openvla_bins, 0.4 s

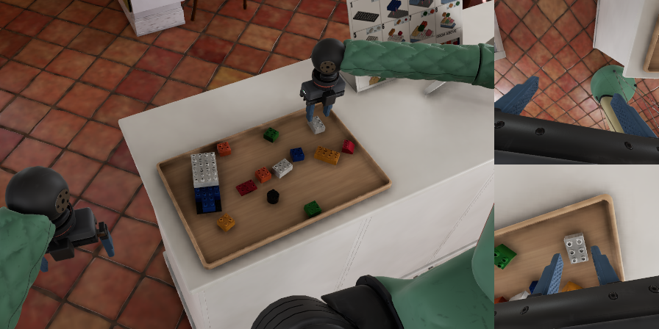R 201 -143 1329, -1 60 80, 92 -30 24, 43. L -316 172 872, -1 60 80, 97 -20 16, 110. Base. Camera 1033, 1 -60 -80

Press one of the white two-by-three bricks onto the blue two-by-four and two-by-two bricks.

129 128 129 128 129 126 101 128 128 128 128 128 128 255 128 128 128
